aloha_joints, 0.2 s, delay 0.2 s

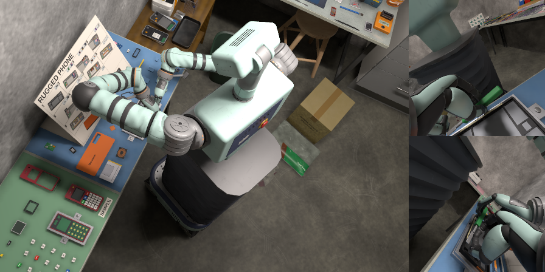R joints 30 12 -43 94 101 -91 -35, 302 73 845, -12 25 -96, -41 87 27, 0, tips 14 33 90, 16 42 91, 5 37 57. L joints 84 46 -110 108 -77 74 70, 261 154 864, -16 25 -95, 89 46 -2, 7, tips 13 -29 104, 18 -48 105, 3 -50 104. Torso joints 295. Base. Camera -190 596 2297, 16 -37 -92, -66 -73 17
[1.468, 0.799, -1.920, 1.881, -1.348, 1.284, 1.217, 0.09, 0.013, -0.029, 0.104, 0.018, -0.048, 0.105, 0.003, -0.050, 0.104, 0.525, 0.214, -0.749, 1.639, 1.755, -1.593, -0.619, 0.00, 0.014, 0.033, 0.090, 0.016, 0.042, 0.091, 0.005, 0.037, 0.057, 0.295, 0.000, 0.000, 0.000]

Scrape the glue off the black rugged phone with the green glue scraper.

[1.437, 0.779, -1.923, 1.836, -1.331, 1.289, 1.207, 0.00, 0.019, -0.055, 0.092, 0.016, -0.029, 0.096, 0.003, -0.043, 0.101, 0.545, 0.218, -0.830, 1.571, 1.731, -1.470, -0.701, 0.00, 0.015, 0.035, 0.089, 0.017, 0.041, 0.090, 0.005, 0.037, 0.057, 0.296, 0.000, 0.000, 0.000]
